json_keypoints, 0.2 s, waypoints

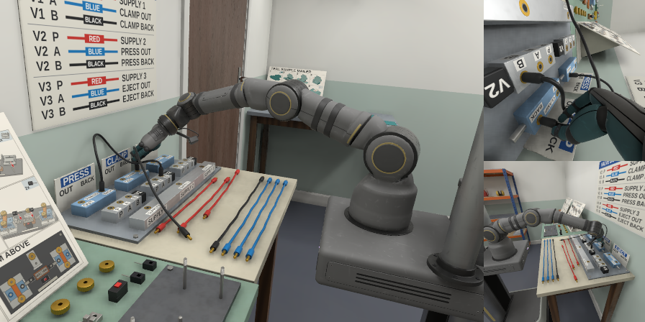R 715 -51 71, 64 -5 -77, 8 100 0, 1, tips 13 32 105, 13 54 105, 5 36 62. Base. Camera 173 791 402, 25 -92 -31, -96 -29 7
{"arm": {"points": [638.7, -44.7, 162.9, 714.6, -61.3, 71.0, 716.2, -40.8, 70.9], "thumb": [12.9, 32.0, 104.7], "index": [13.3, 53.9, 104.9], "middle": [5.4, 36.4, 62.1]}, "base": [0.0, 0.0, 0.000]}

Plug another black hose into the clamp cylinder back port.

{"arm": {"points": [638.5, -44.4, 161.6, 714.5, -60.8, 69.7, 716.1, -40.8, 69.6], "thumb": [13.4, 39.5, 101.8], "index": [13.8, 47.0, 103.0], "middle": [5.4, 36.2, 61.5]}}
